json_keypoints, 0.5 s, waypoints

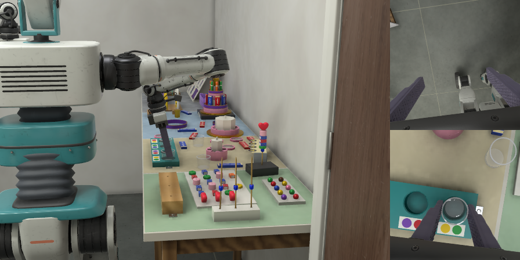R 380 -383 47, 0 -22 -98, -100 1 -1, 49. L 406 172 312, 0 0 -100, 0 -100 0, 128. Base. Camera -1308 -262 556, 96 -13 -24, -13 -99 0
{"right": {"points": [379.2, -356.6, 163.7, 414.5, -383.0, 46.8, 345.1, -382.3, 46.3]}, "left": {"points": [406.0, 171.9, 431.6, 406.2, 97.8, 311.7, 405.9, 245.8, 311.5]}, "base": [0.0, 0.0, 0.000]}

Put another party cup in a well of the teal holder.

{"right": {"points": [379.0, -356.8, 170.7, 425.0, -383.1, 53.9, 334.7, -382.1, 53.1]}, "base": [0.2, 0.0, 0.000]}
